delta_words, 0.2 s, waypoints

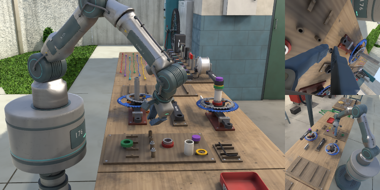R 38 446 1064, -23 79 57, -30 -61 73, 13. Base. Camera 513, 0 32 95, 100 0 0

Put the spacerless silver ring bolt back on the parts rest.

R right 3 down 5 near 20 ccw 1 close 5 B500500500
